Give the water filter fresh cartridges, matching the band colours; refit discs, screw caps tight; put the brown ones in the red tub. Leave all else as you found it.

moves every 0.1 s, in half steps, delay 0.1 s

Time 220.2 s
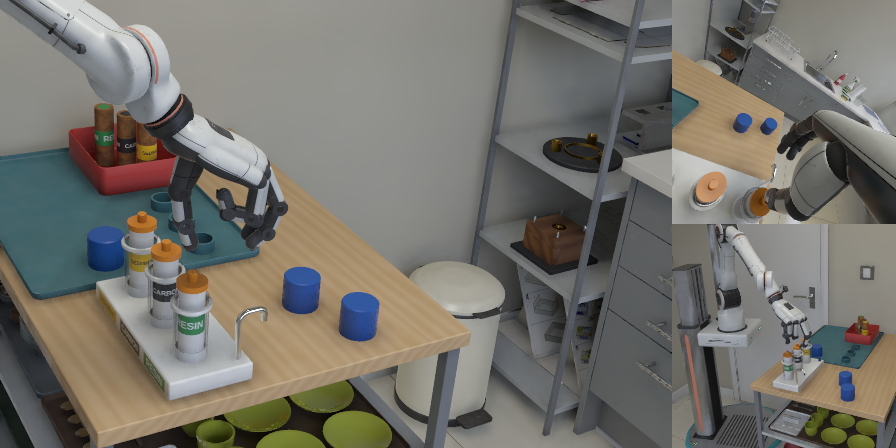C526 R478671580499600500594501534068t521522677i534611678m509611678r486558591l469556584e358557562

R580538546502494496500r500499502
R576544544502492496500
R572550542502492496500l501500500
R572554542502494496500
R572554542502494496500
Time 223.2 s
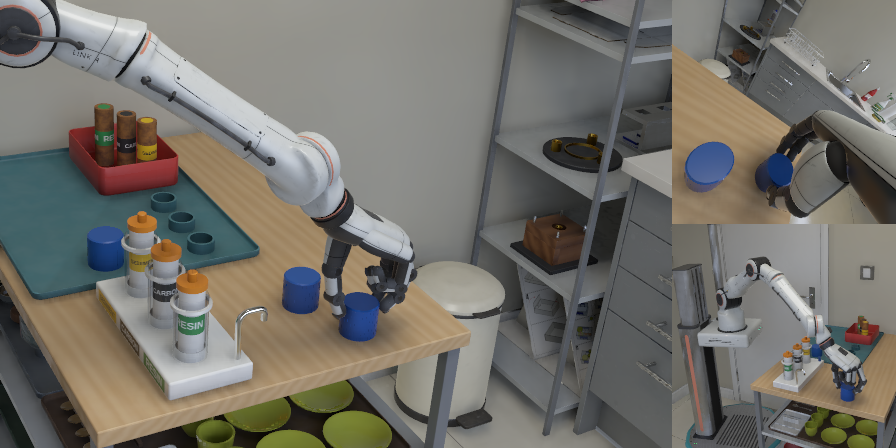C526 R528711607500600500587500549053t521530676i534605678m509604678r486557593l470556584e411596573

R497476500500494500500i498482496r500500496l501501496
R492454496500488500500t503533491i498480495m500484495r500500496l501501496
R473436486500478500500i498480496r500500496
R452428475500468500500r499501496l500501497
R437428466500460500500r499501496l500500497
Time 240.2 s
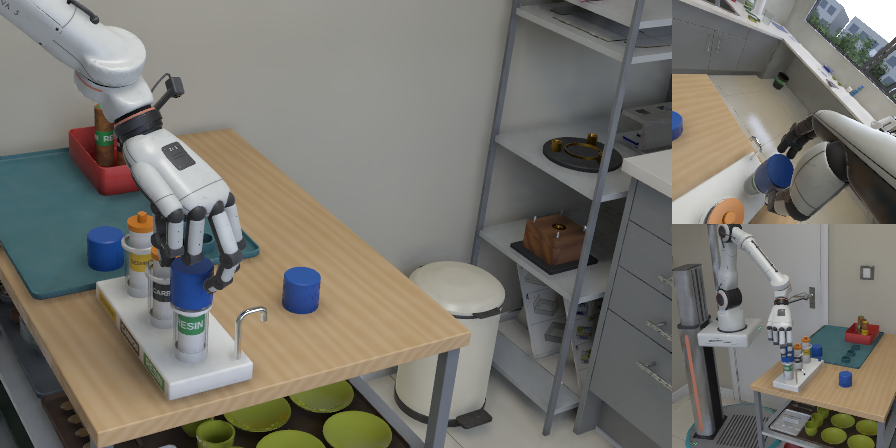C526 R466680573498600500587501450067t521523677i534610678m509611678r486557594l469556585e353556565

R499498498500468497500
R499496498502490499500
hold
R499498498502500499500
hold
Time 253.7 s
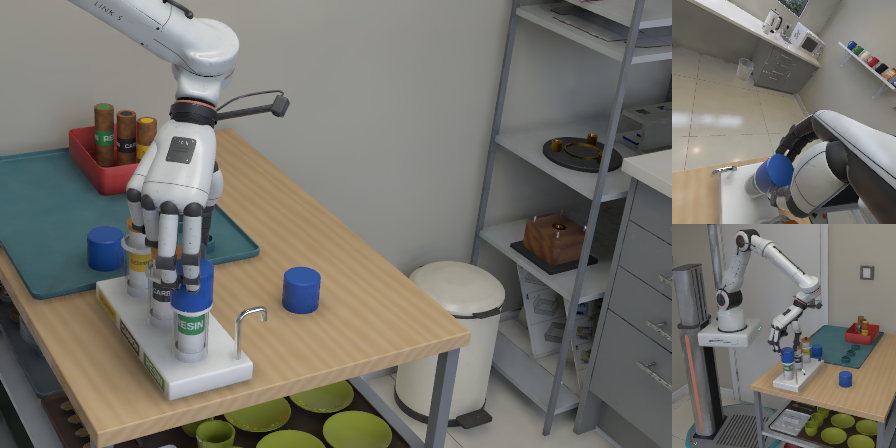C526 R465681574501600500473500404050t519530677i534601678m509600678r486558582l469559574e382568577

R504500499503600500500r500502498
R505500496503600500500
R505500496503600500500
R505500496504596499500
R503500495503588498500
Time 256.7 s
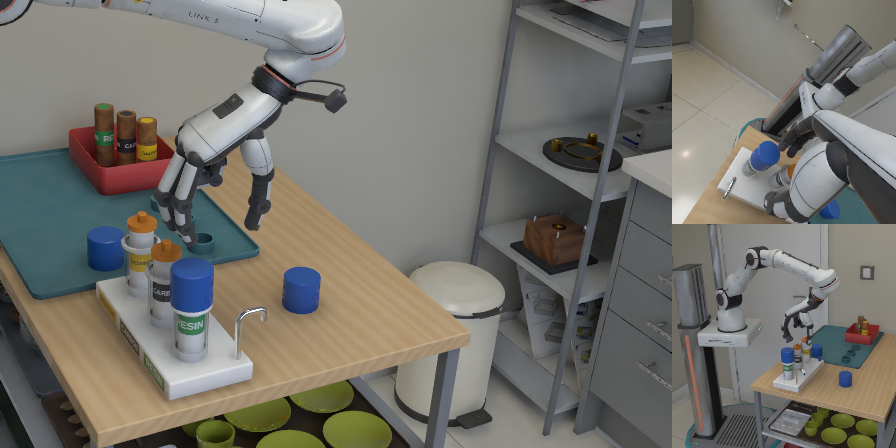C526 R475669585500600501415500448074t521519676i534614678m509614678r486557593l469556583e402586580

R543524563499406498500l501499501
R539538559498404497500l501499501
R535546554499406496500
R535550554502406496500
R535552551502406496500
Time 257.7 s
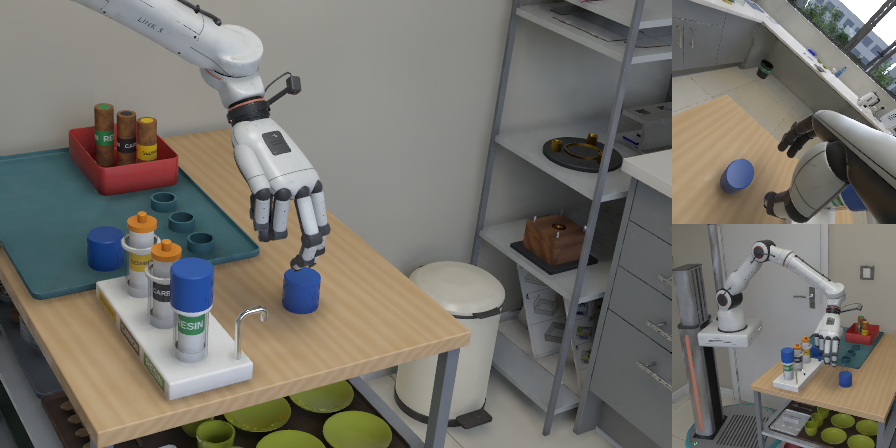C526 R497693616498600499571500429074t521519676i534614678m509614678r486557594l470555585e391580592

R526538538505416496500
R520528528505430496500
R510514515505456496500
R504502505
hold
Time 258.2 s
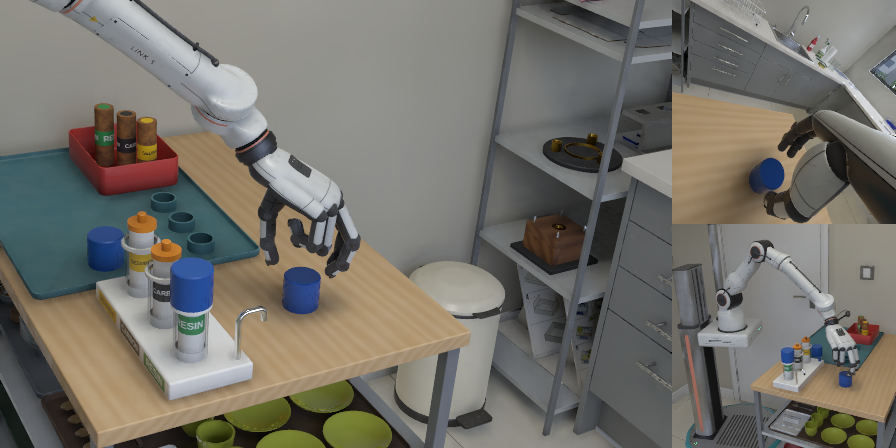C526 R504703624499600499600501491074t521519676i534614678m509614678r486557594l470555585e393579587

R497498500502500499500
hold
Rt500501500i499499500m500498500
R499512498t500502500
R499530498t501511500i499494500m500495499r500500497l500501498
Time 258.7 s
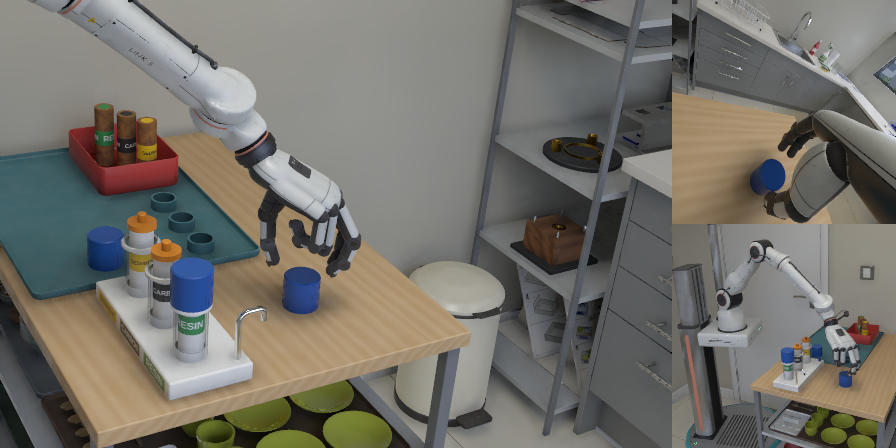C526 R504703625500600500600500492074t521519676i534614678m509614678r486557594l470555585e393579587

R499538498t500502500i500497500m500498500r500501500l500501500
R499532498t501508499i500495499m500495499r500500499l500500499
R499518498t500496500i500501500m500501500r500500501l500499501
Rt500497500m500501500
Rr500500501
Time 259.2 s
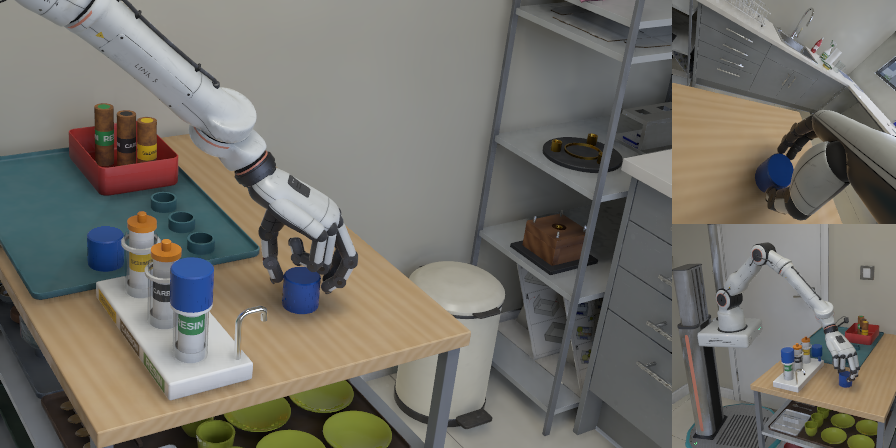C526 R504711624500600500600500492061t522527676i533609678m509609677r486557593l469556584e396583588

hold
Rt500501500i500499500m500499500
Rt500507500i500493500m500494500
Rt500512500i500488500m500488500
R497498500500498500500t500507500i500493500m500493500
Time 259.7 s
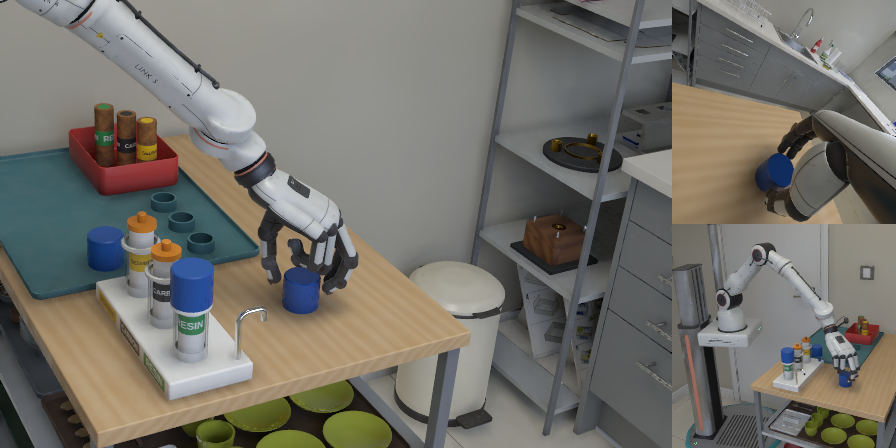C526 R504711624500600500600500492064t522524676i533609678m509609678r486557594l469555584e396583588

Rt500509499i500496499m500497499r500500498l501501499
Rt502522495i499490497m500493497r500500496l501501497
R499498498500498500500t503535491i498484496m500487495r500500496l501501496
R499484498500490500500t503533491i498483496m500486495r500500496l501501496
R496464498500482500500t503534491i498480496m499484495r500500496l501501496
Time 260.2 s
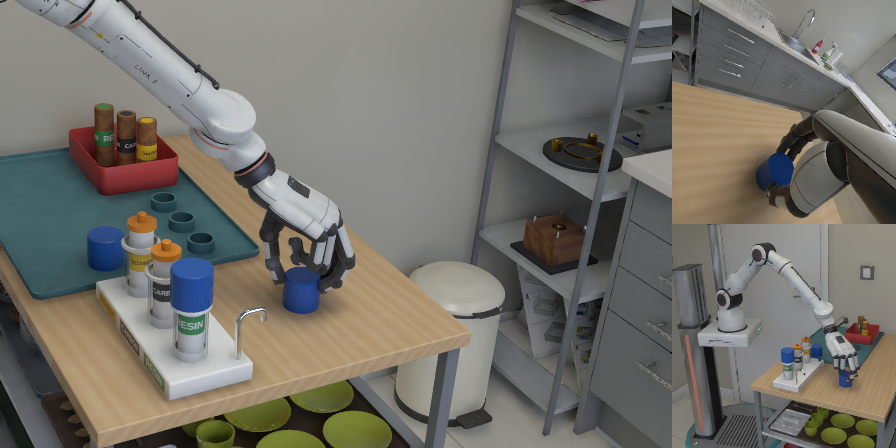C526 R504711625500600500600500494050t522532676i534604678m509602677r486557590l470556581e396583588

R489452493500476500500r500500496
R481450489500472500500r500501496l500501497
R475452484502474499500r500501496l500501497
R469452481503476500500
R465456479501478502500t503535490r499501496l500501497
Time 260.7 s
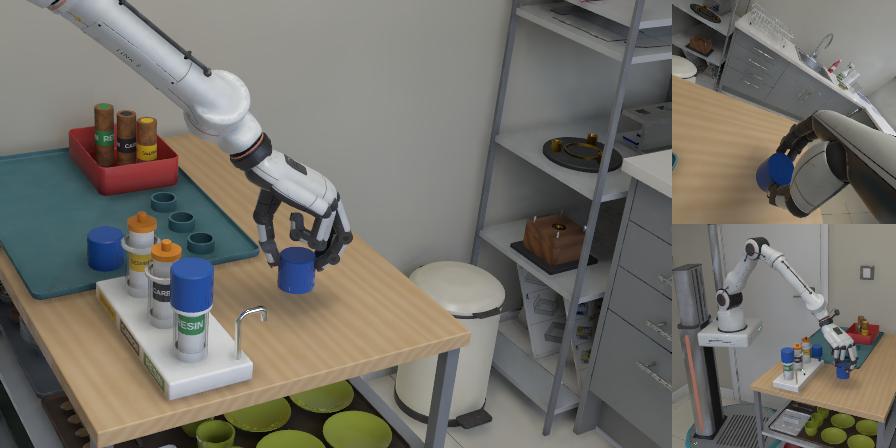C526 R501700622501600500599499516050t521532676i534603678m508602677r486558584l470558576e390575582

R461454477501480502500
R457454475501482502500
R456454476500480503500m500485496r500502498l500501499
R459458477500480503500
R461458477501478504500
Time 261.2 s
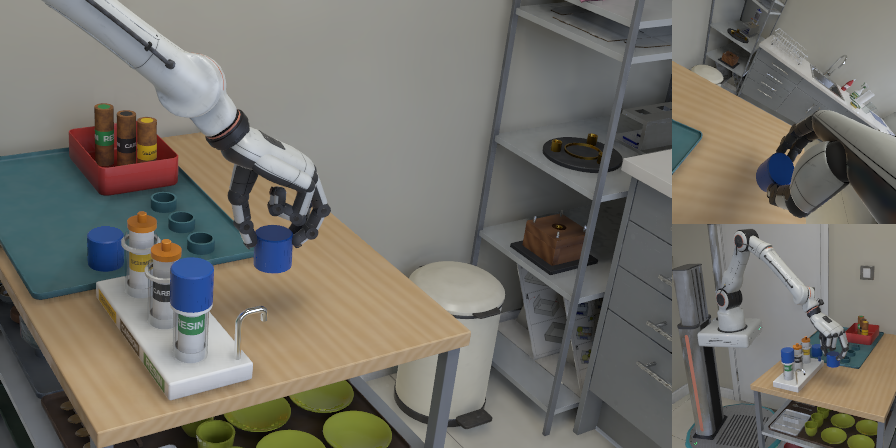C526 R491688616501600500594499535049t521532676i534603678m508602677r486559580l469559573e378566574

R463460479501472504500
R465460479501468502500
R464462477501462502500
R463460479500454503500
R463460479500446503500
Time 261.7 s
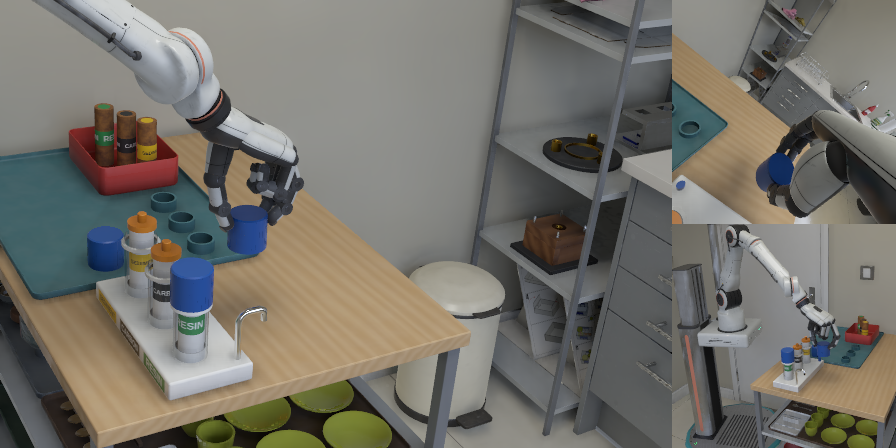C526 R481677610501600500580499559049t521532676i534603678m508602677r486560580l469560573e369561568

R461460477501438504500
R458462472501430504500
R452468469501424504500
R448476467501420504500
R448486467499416506500
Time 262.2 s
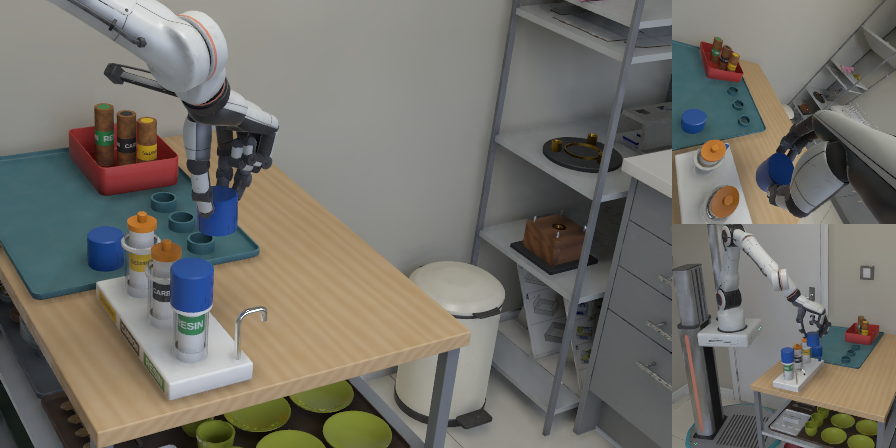C526 R470667603502600500531500595049t521532676i534603678m508602677r486560580l469560573e369560564

R449494469498414507500
R452500472498412507500
R459504474498420507500
R468508479496434508500
R478506489496456508500
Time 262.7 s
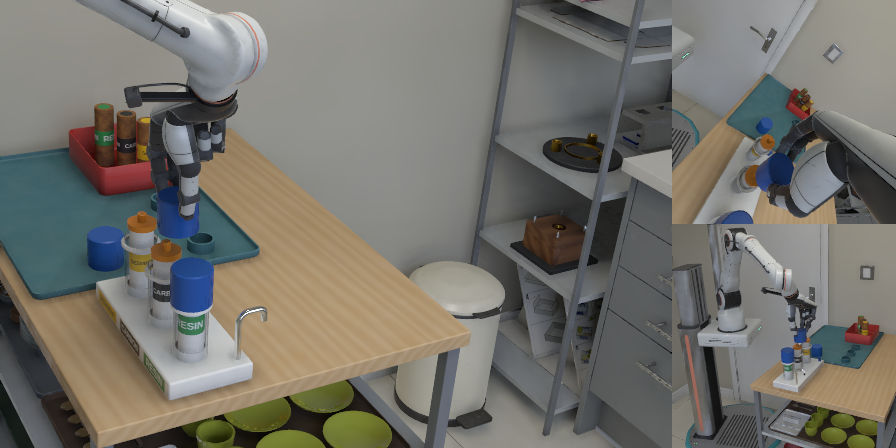C526 R458665596503600501453500588049t521532676i534603678m508602677r486560580l469560573e379565563

hold
R496500498498498504500
hold
hold
R496512501
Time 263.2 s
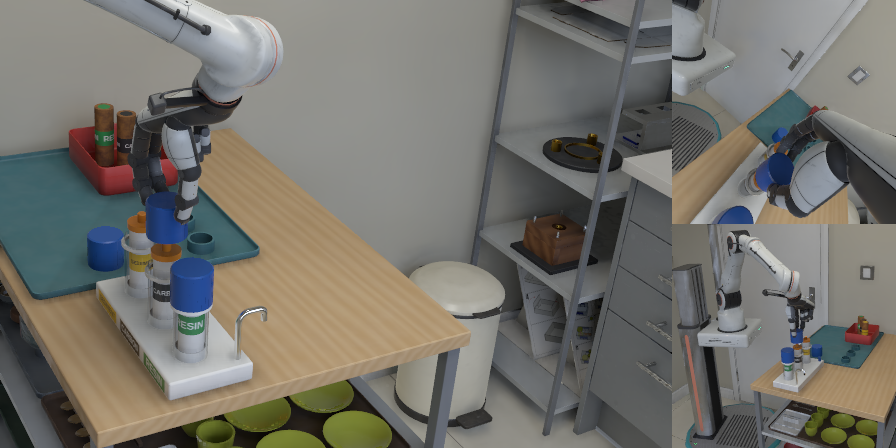C526 R455666594500600500437500577049t521532676i534603678m508602677r486560580l469560573e383567565

R493534501
R493544498
R496540498
R499534498
R497526500
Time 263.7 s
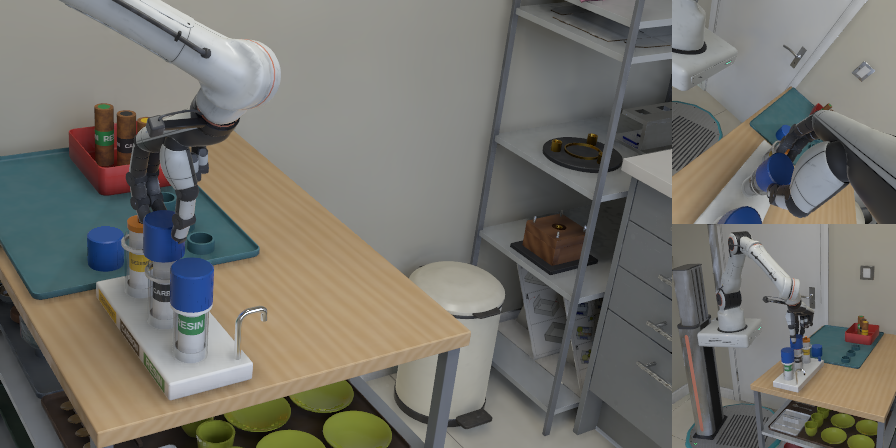C526 R454675594499600500437500578049t521532676i534603678m508602677r486560580l469560573e385569565

R497514500
hold
hold
R496498498500538500500
R496498498500578500500
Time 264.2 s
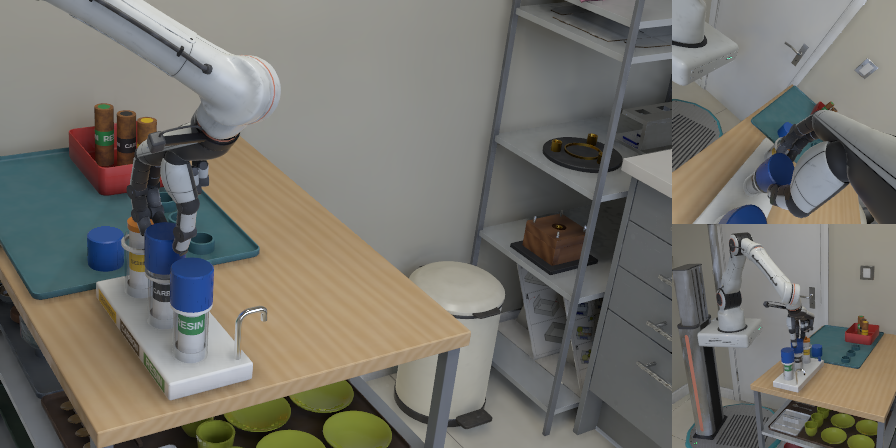C526 R454679594499600500437500578049t520532676i534603678m508602678r486560580l469560573e387570565

R495498497500596497500
R495498497500602497500
R494498499500604497500
R494498499499600496500
R494498499499596496500
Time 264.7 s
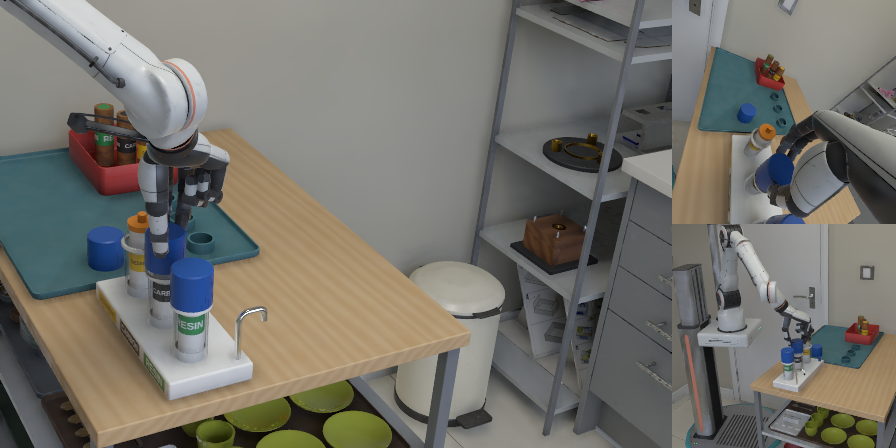C526 R454679594498600500519501598049t520532676i534603678m508602677r486560580l469560573e367559561

R496498501499586496500t505535490r499501499
R496498501499572496500
R496498501499560496500
R496500501499548498500
R497500500497538500500
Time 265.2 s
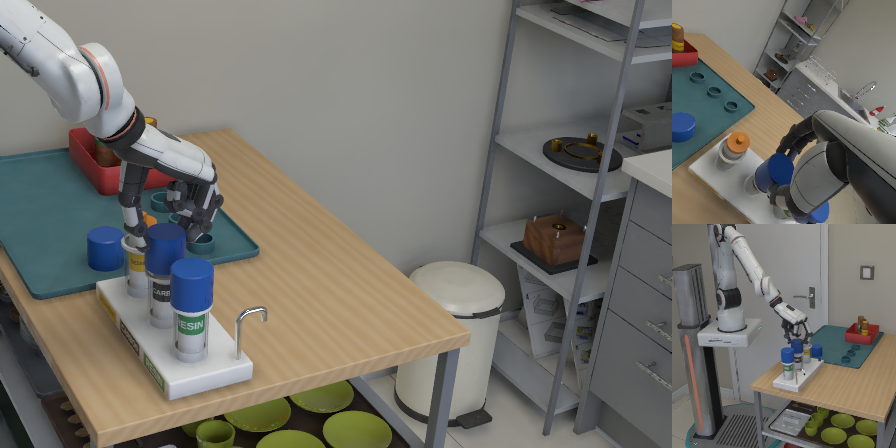C526 R454679593499600501582500557049t521532676i534603678m508602677r485560579l469560572e346555562

R497500500497530500500
R497500500499526498500
R498500501499522498500
R498500501497518500500
R497500500498518501500
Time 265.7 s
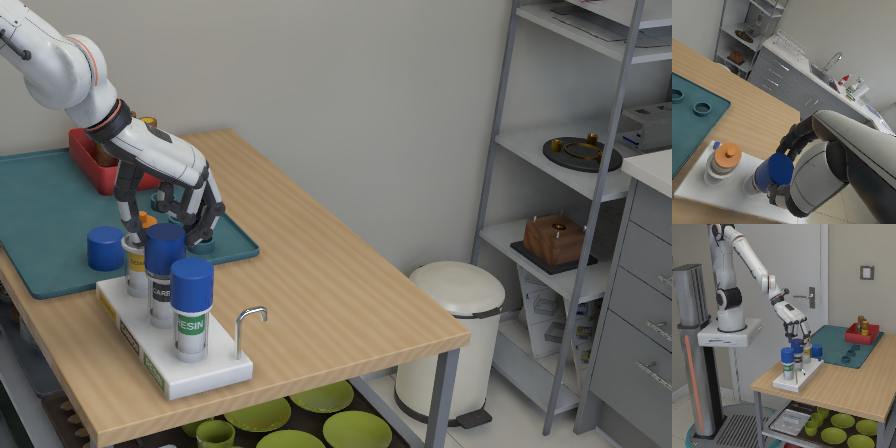C526 R454679594500600501595500531049t521532676i534603678m508602677r485560579l469560572e341554562

R497500500500518500500
R497500500500516500500
R499498498498518501500
R500498500498520501500t505534490i497481495m501485495r500501500
R500498500499524498500
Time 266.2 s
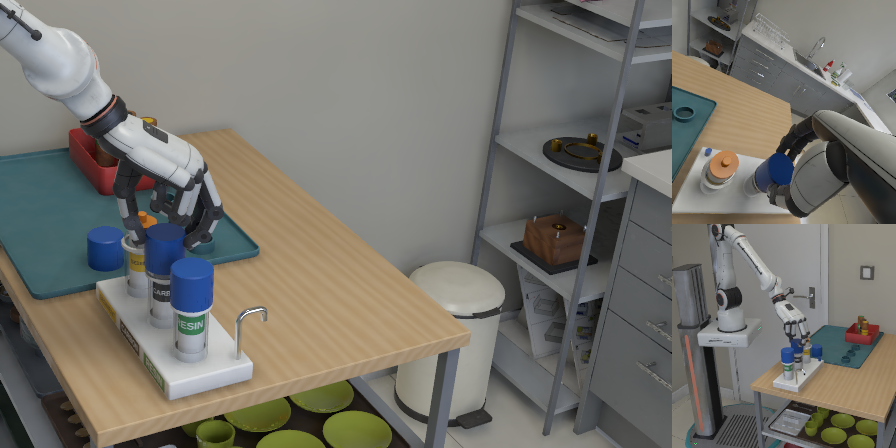C526 R454679594499600501599501514049t521532676i534603678m508602678r485560579l469560572e340554562

R499498498499530498500
R500498500500536500500
R501498502498546501500
R501498502497558500500
R501498502499572498500
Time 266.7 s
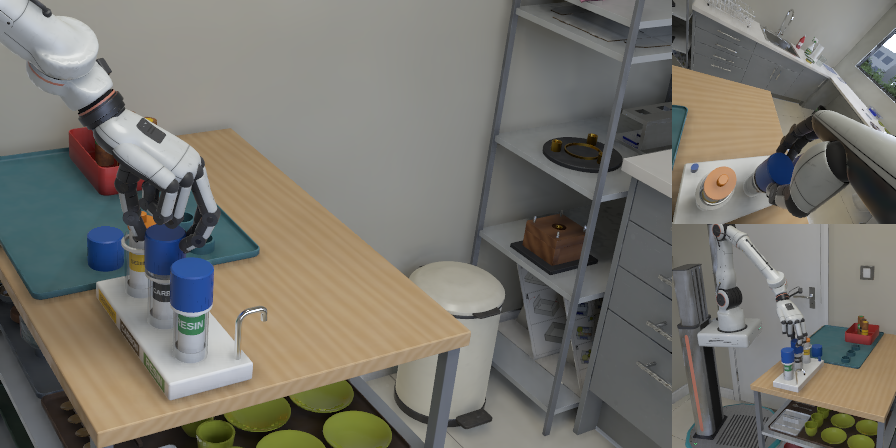C526 R453679594499600501598501483049t522532676i534603678m509602677r485561580l469560572e342554563

R501498502500586500500
R503498500500596500500
R503498500498600501500
R503498500500602503500
R503498500500604503500
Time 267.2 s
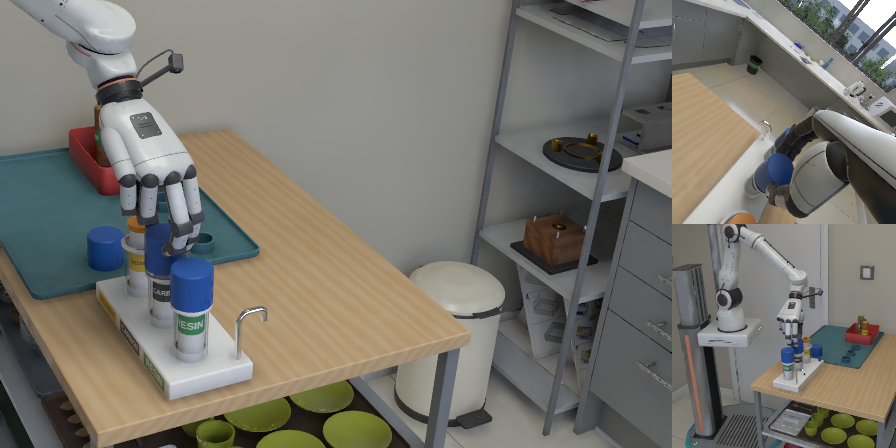C526 R453679594501600501553500416050t522531676i534602678m509601677r485561580l469560572e357557574

R503498500500606503500
R502498499500604503500
R503498498501602502500
R503498498501602502500
R502498496501604502500
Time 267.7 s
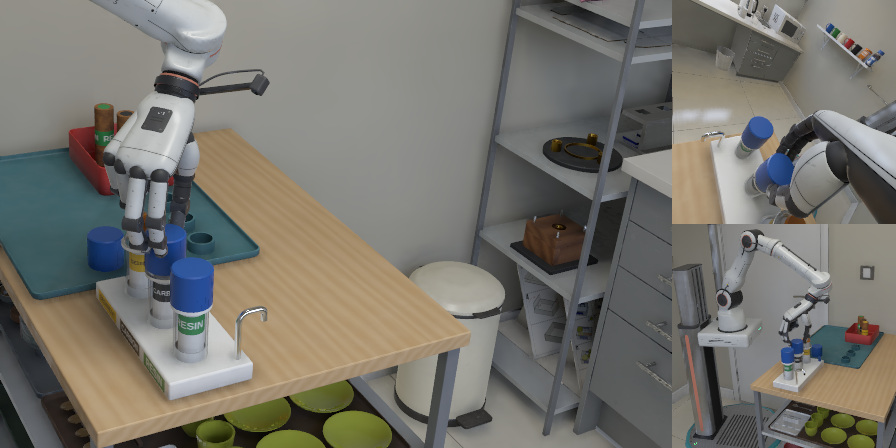C526 R454679595501600499458500409050t521531676i534602678m509601677r485561580l469560572e380569584

R502498496503604500500
R501498494503604500500
R501498494503602500500
R501498494504600499500t506536490
R499498493504594499500
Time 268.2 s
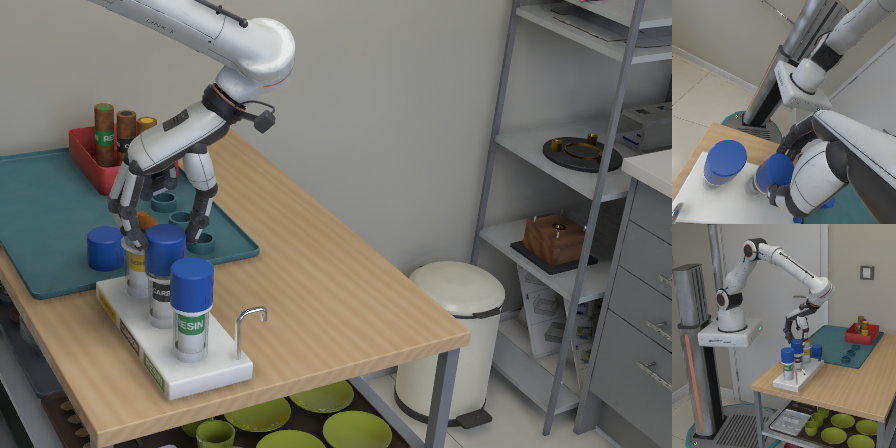C526 R454680595500600498401500486050t521531676i534602678m509601677r485561580l469560572e394577578

R498498494504568499500
R498498494504530499500
hold
hold
R498498497502498499500t504525494i498487497m500489497
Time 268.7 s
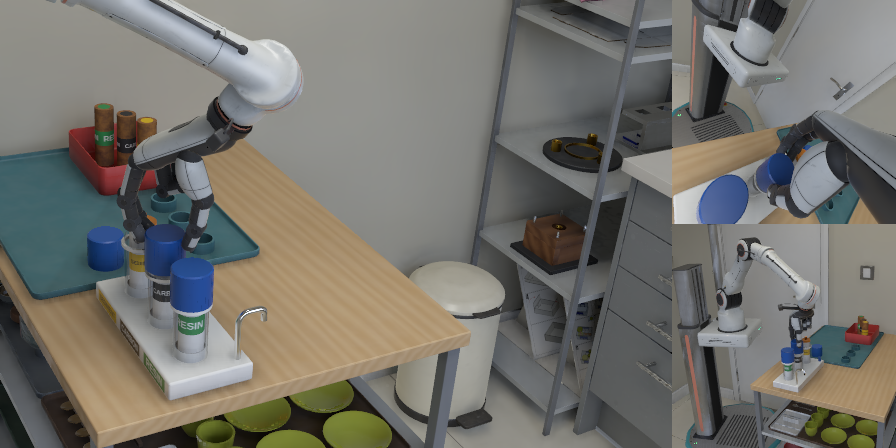C526 R454680594499600499407500536050t521531676i534602678m509602677r485561580l469560572e393575571

Rt501507499i499496500m500497500
R496498495502498499500t500499500i500501500m500501500
R498498497502492499500t500499500i500501500m500501500
R498498497500460500500t500499500i500502500m500502500
R499498498500426500500t501498500i500502500m500502500
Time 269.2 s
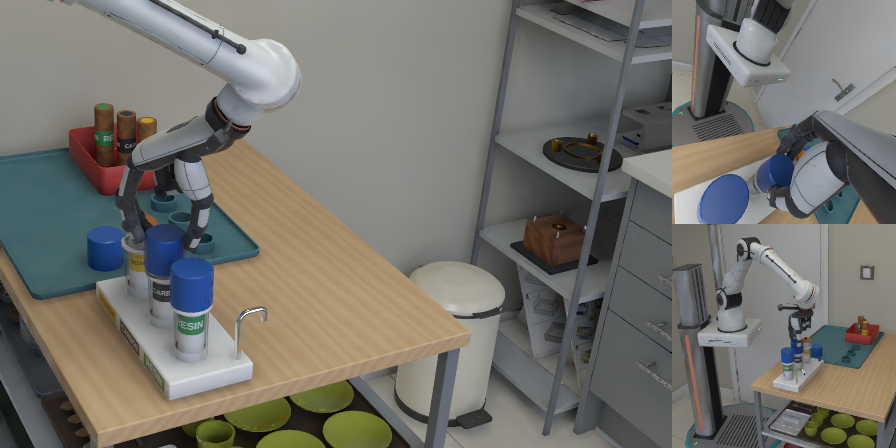C526 R454680594500600500406500533054t520529676i533604678m509604678r485561580l469560572e393575571

R498498501499406498500t500493500i500506500m500505500r500499502l500499502
R498496504497398500500t501492500m500507500r501496505l501497504
R498496504497396500500t501495500i500503500m500505500r500497509l501497508
R497498502497396500500t501499500m500501500r500499505l501499504
R496496501496394501500t500501500r500500503l500500502
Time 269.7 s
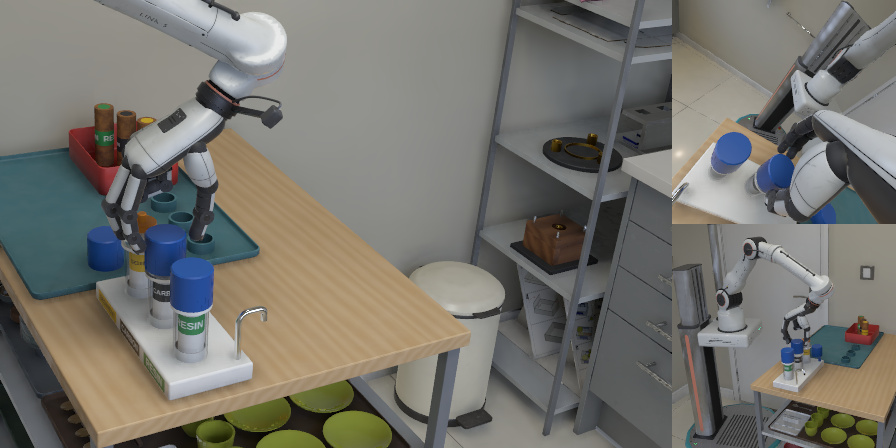C526 R454679594501600501414501450068t521521676i533610678m509611678r486558585l469557577e390575581

R496496501496394501500r500500503l500500502
R497496500497394500500
R497496500499394498500r500500503l501500502
R496496501499394498500r500500503l501500502
R496498501499394498500r500500503l501500502
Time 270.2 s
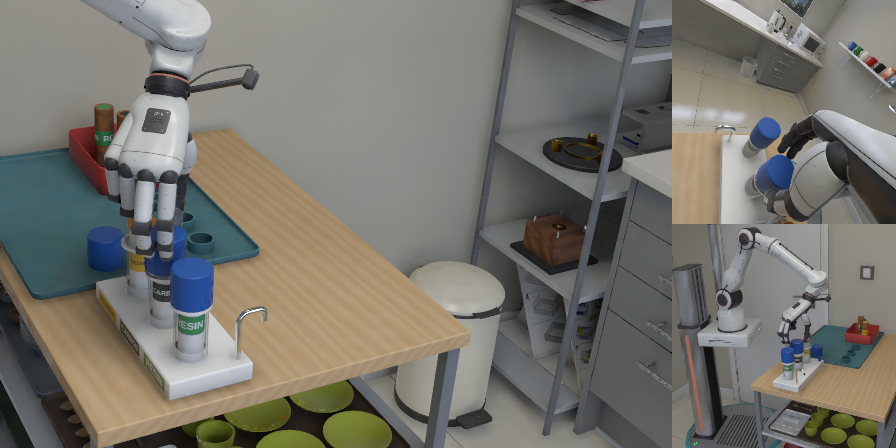C526 R454679594500600501497501400067t521522676i533610678m509610678r486558590l469557581e371564581

R496498498499396498500
R496496498499400498500l500499502
R496498498499404498500
R496498498500408497500
R496498498500420497500
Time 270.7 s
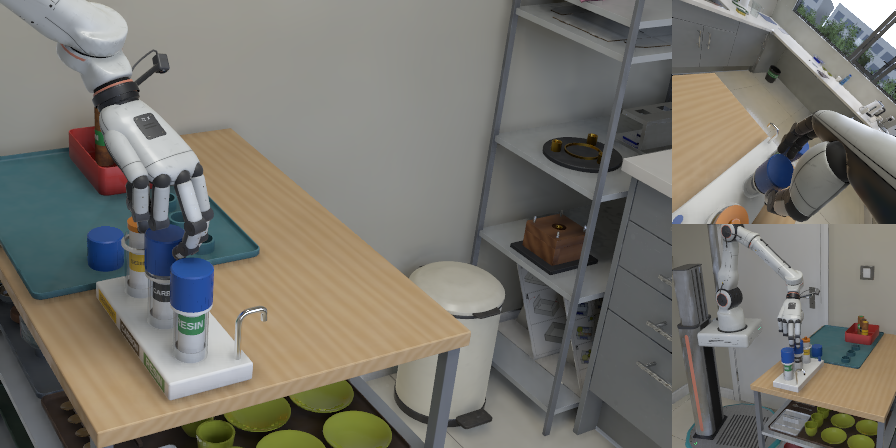C526 R454679594499600499581501441067t521522676i533610678m509610678r486558593l469556584e350555569

R498498497502434499500l501500500
R499498498502450499500
R500496497503474498500
hold
R499498498502500499500
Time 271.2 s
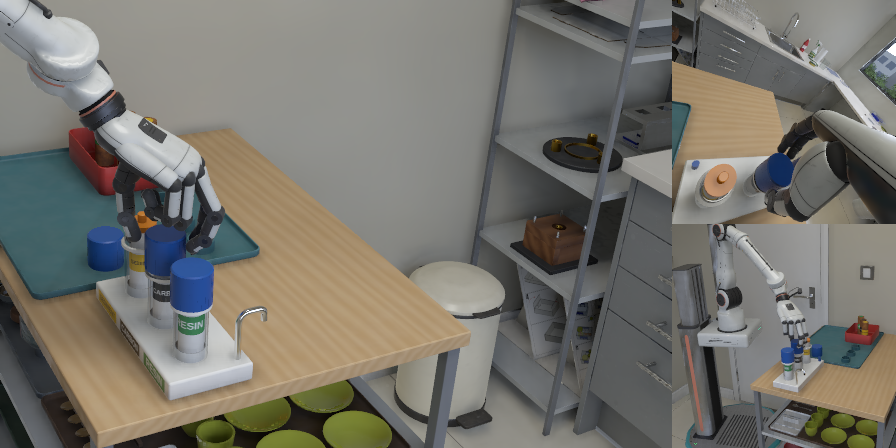C526 R453679594499600500600501493067t521522676i533610678m509610678r486558593l470556584e341554563

R500498500
Rt500504500i500496500m500496500
Rt500510500i500490500m500490500
R500498500500502500500t500512500i500489500m500489500
Rt500506499i500498499m500497499
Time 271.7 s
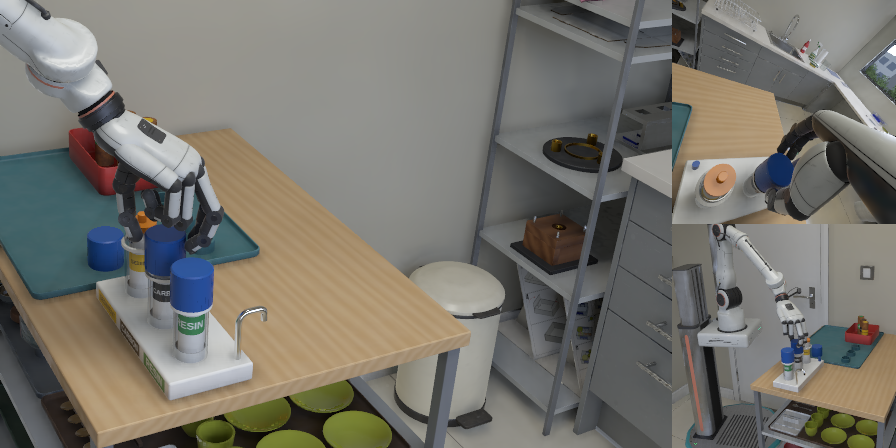C526 R454679594500600500600500493059t521526677i533605678m509606678r486558593l470556584e341554563

R497500500500510500500t501516497i499494499m500495498r500500497l500500497
R497500500500534500500t503530493i498487497m500489496r500500496l501500496
R500498500500556500500t503533491i498484496m500486495r500500496
R501498502500574500500t504535491i498480496m499483495r500500496l501501496
R503498500500586500500t504535490r500500496
